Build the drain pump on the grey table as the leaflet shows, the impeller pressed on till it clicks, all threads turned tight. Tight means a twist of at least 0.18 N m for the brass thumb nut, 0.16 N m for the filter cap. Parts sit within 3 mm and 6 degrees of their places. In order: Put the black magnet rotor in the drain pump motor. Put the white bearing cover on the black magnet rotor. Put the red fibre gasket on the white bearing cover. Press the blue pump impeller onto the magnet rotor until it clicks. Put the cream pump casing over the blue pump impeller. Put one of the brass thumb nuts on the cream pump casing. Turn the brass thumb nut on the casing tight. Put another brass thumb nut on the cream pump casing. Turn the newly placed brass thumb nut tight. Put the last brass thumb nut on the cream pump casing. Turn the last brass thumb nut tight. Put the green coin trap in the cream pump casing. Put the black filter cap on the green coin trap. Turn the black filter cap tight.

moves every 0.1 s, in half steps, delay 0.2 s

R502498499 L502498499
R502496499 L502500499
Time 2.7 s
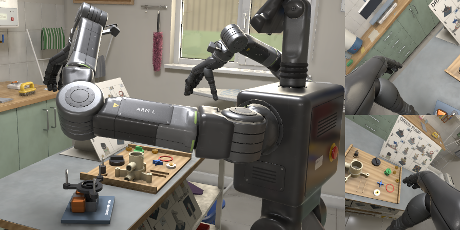C514 R525564585500600500421500562096t515488623i521606624m504606625r487607622l472604602e605542613 L427554529500600500579500438096t515512623i521394624m504394625r487393622l472396602e452551450

R503488498e492504503 Le499498496
R502478496e488502503 Le502492492
R502470496e487494502 Le502486489
R501466497e490486499 Le504488488
R502462499e492480498 Le504484488
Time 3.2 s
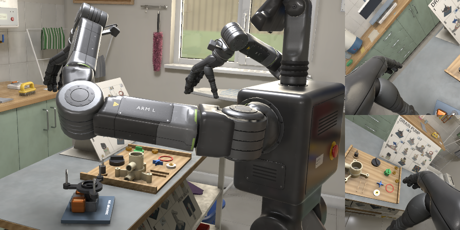C514 R525562584500600500421500562096t515488623i521606624m504606625r487607622l472604602e603541614 L428554529500600500578500438096t515512623i521394624m504394625r487393622l472396602e453549448

R502460499e493476500 Le503480486
R502460499e494474499 Le503480486
R502460499e492474498 Le502482489
R502464499e493476500 Le502484489
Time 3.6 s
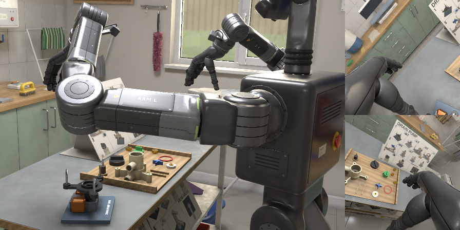C514 R525553584500600500421500562096t515488623i521606624m504606625r487607622l472604602e602536613 L428554529500600500579500438096t515512623i521394624m504394625r487393622l472396602e453545446

R500468500e494478499 L501494497e503484491
R502478499e494486499 Le502488492
R502486499e492494498
Re496502501 L503498498
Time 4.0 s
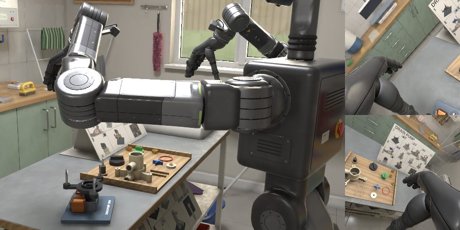C514 R525547585500600500421500562096t515488623i521606624m504606625r487607622l472604602e601532613 L427554529500600500579500438096t515512623i521394624m504394625r487393622l472396602e454542444

hold
hold
hold
hold
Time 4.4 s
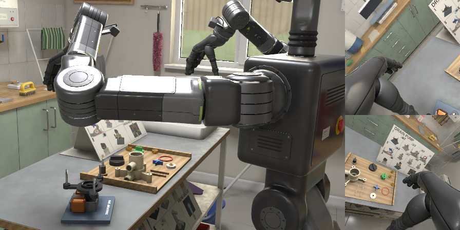C514 R525546585500600500421500562096t515488623i521606624m504606625r487607622l472604602e600533613 L427554529500600500579500438096t515512623i521394624m504394625r487393622l472396602e454542444

hold
B501497500
B503490500
B506480500
B509469500
B512461500
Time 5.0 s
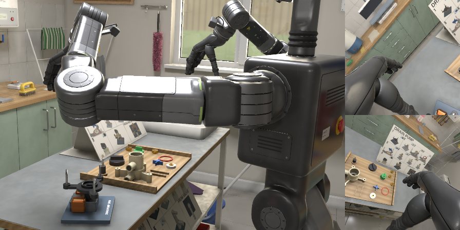C514 R525546586500600500421500562096t515488623i521606624m504606625r487607622l472604602e602533617 L428554530500600500579500438096t515512623i521394624m504394625r487393622l472396602e455542448

B515453500
B517446500
B518440500
B519438500
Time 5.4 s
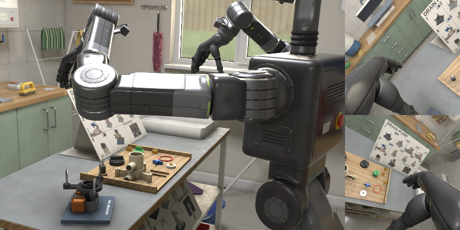C514 R532546604500600500421500562096t515488623i521606624m504606625r487607622l472604602e609533635 L435554548500600500578500438096t515512623i521394624m504394625r487393622l472396602e462541466

B520436500
B520435500
B520435500
B519437500
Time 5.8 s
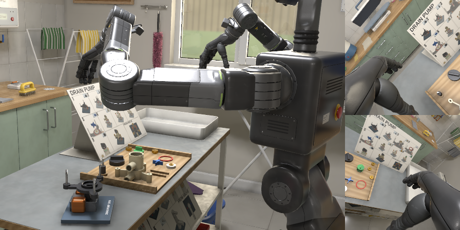C514 R542546629500600500421500562096t515488623i521606624m504606625r487607622l472604602e619532661 L444554573500600500579500438096t515512623i521394624m504394625r487393622l472396602e472542491

B518441500
B516447500
B515454500
B512461500
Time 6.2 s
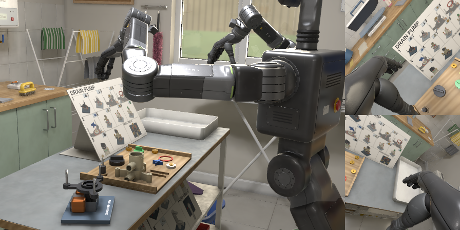C514 R552546654500600500421500562096t515488623i521606624m504606625r487607622l472604602e628532685 L455554599500600500579500438096t515512623i521394624m504394625r487393622l472396602e481542515

B509471500
B506480500
B503490500
hold
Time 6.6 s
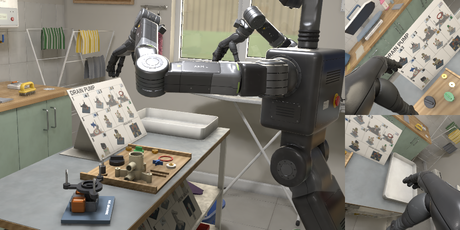C514 R557546669500600500421500562096t515488623i521606624m504606625r487607622l472604602e632532697 L460554613500600500579500438096t515512623i521394624m504394625r487393622l472396602e486542528

hold
hold
hold
hold
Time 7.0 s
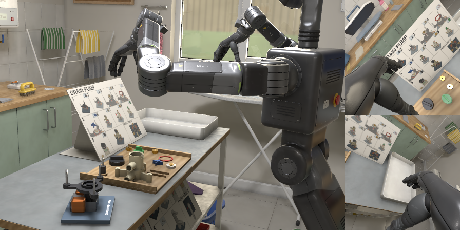C514 R558546669500600500421500562096t515488623i521606624m504606625r487607622l472604602e633532698 L460554613500600500579500438096t515512623i521394624m504394625r487393622l472396602e487542528

E504500
E523500
E555500
E590500
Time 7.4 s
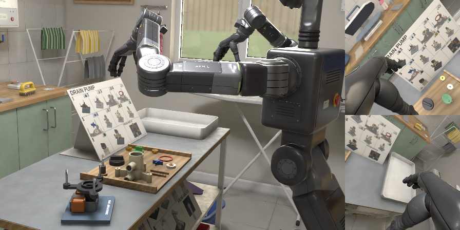C514 R558546670500600500421500562096t515488623i521606624m504606625r487607622l472604602e633533698 L460554614500600500579500438096t515512623i521394624m504394625r487393622l472396602e487542529

E616500
L501498497 E624500
E613499
R502498498 E584499
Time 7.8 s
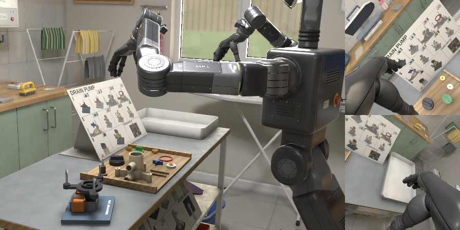C514 R558546670500600500421500562096t515488623i521606624m504606625r487607622l472604602e633532698 L460554614500600500579500438096t515512623i521394624m504394625r487393622l472396602e487542529

hold
hold
hold
hold
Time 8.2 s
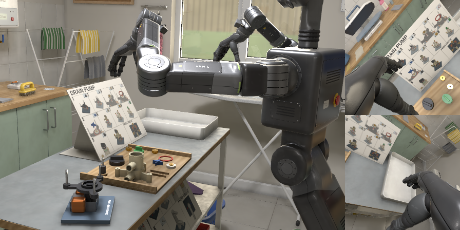C514 R558546670500600500421500562096t515488623i521606624m504606625r487607622l472604602e633532698 L460554614500600500579500438096t515512623i521394624m504394625r487393622l472396602e487542529

hold
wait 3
Li501500500r500507501l500501500
Li502500500m501500500r500533498l502518507
Lm502500500r502561474l505549500
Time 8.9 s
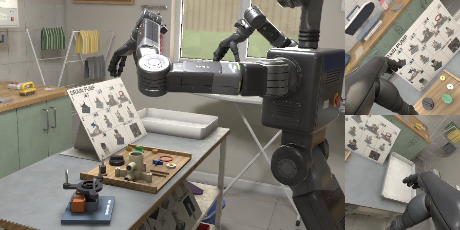C514 R558546670500600500421500562096t515488623i521606624m504606625r487607622l472604602e633532698 L460554614500600500579500438096t515512623i521394624m504394625r487395622l472396602e487542529

Li502500500r502554453l507562474
Lr504530452l505543455
Lr502507473l503514462
Lr500501492l501500480
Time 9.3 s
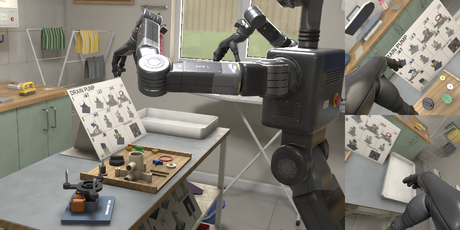C514 R558546670500600500421500562096t515488623i521606624m504606625r487607622l472604602e633532698 L460554614500600500579500438096t515512623i524395624m506394625r490459579l478461580e487542529

Lr500500495
L501500494t500495501i500508501m500505500l501500496
L496504485t500490501i500514501m500511500
L490514472t500489501i500514500m500512500
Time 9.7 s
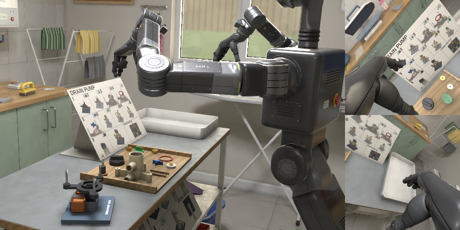C514 R558546670500600500421500562096t515488623i521606624m504606625r487607622l472604602e633532698 L460554614500600500579500438096t515511623i524397625m506395625r490460568l479461560e487542528

L482528455t500487500i500511500m500512500
L477542440t500487500i500512500m500512500
L471554427t500488500i500513500m500512500
L466562418t500487500i500512500m500512500
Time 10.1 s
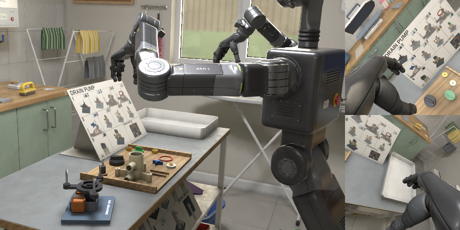C514 R558546670500600500421500562096t515488623i521606624m504606625r487607622l472604602e633532698 L457560606500600500579500438067t515495624i524415625m506411625r490460567l479461559e487545520

L464566414t500489500i500511500m500512500
L466570416t500490500i500505500m500512500
L469578423t500492500i500504500m500505500
L472586431t500498500i500502500m501504500
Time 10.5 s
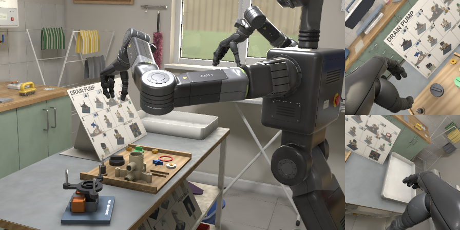C514 R558546669500600500421500562096t515488623i521606624m504606625r487607622l472604602e633532698 L450573589500600500579500438039t515481624i524429625m506426625r490460567l479461559e491551503

L477592440t500497500e527508443
L481596451t500496499i499503499m500504499r500499499
L487594464t500499500i500501500m500501500
L492590474t500499500
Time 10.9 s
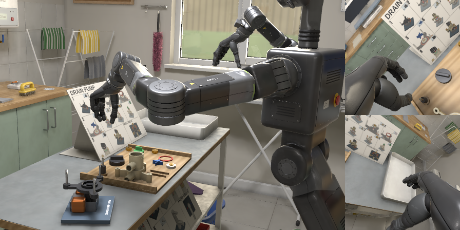C514 R558546669500600500421500562096t515488623i521606624m504606625r487607622l472604602e633532698 L444595576500600500578500438029t515475624i523432625m506431625r490460566l479461559e497553491

L496582485
L497572491i500499500
L500560498
L502548498
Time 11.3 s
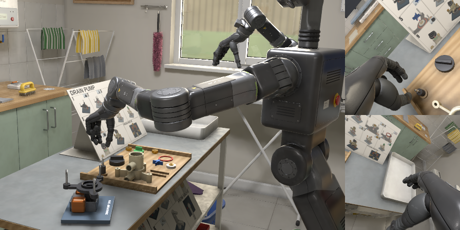C514 R558546669500600500421500562096t515488623i521606624m504606625r487607622l472604602e633532698 L442611573500600500579500438029t515475624i524431625m507431625r490460566l479461559e499557489

L504536501
L502522500
L502510500
hold
